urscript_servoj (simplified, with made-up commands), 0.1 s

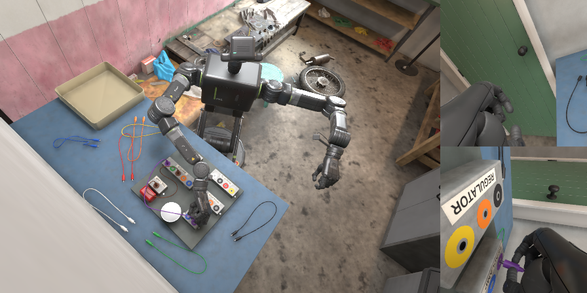R joints 112 12 -117 69 40 -39 24, 759 -47 74, 69 -43 -59, 57 82 7, 1, tips 19 35 106, 18 56 108, 6 45 63, -10 43 56, -22 42 51. L joints 106 87 -77 103 89 -50 20, 537 435 190, 36 -21 -91, -93 0 -37, 11, tips 17 -29 106, 18 -65 108, 6 -43 74, -10 -40 66, -22 -39 60. Torso joints 184. Base. Camera 1012 -33 1103, -53 4 -85, -14 98 13
right: servoj([1.9547, 0.2058, -2.0425, 1.2122, 0.6915, -0.6877, 0.4238])
right: rq_move(253)
right: set_thumb([0.019, 0.035, 0.106])
right: set_index([0.018, 0.056, 0.108])
right: set_middle([0.006, 0.045, 0.063])
right: set_ring([-0.010, 0.043, 0.056])
right: set_little([-0.022, 0.042, 0.051])
left: servoj([1.8520, 1.5217, -1.3384, 1.7939, 1.5498, -0.8709, 0.3410])
left: rq_move(227)
left: set_thumb([0.017, -0.029, 0.106])
left: set_index([0.018, -0.065, 0.108])
left: set_middle([0.006, -0.043, 0.074])
left: set_ring([-0.010, -0.040, 0.066])
left: set_little([-0.022, -0.039, 0.060])
set_torso([0.184])
set_base([0.000, 0.000, 0.0000])

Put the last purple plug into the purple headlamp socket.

right: servoj([1.9520, 0.2042, -2.0434, 1.2085, 0.6902, -0.6859, 0.4239])
right: rq_move(255)
right: set_thumb([0.020, 0.049, 0.098])
right: set_index([0.021, 0.042, 0.098])
right: set_little([-0.021, 0.042, 0.051])
left: servoj([1.8523, 1.5211, -1.3380, 1.7931, 1.5504, -0.8715, 0.3408])
left: set_thumb([0.017, -0.028, 0.106])
left: set_index([0.018, -0.066, 0.108])
left: set_ring([-0.010, -0.040, 0.067])
left: set_little([-0.021, -0.039, 0.060])
set_base([0.000, 0.000, -0.0001])
